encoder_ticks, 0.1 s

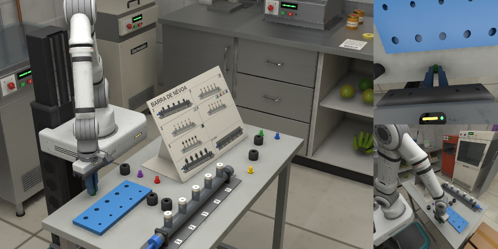R joints 52 21 134 0 25 -52, 289 -291 21, -1 0 -100, 0 -100 0, 11. Torso joints 495. Camera 1303 -1326 987, -47 75 -46, 85 53 -1
2637,2291,3568,2044,2338,1460,11,495

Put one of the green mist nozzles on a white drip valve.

2636,2282,3566,2044,2349,1461,8,495
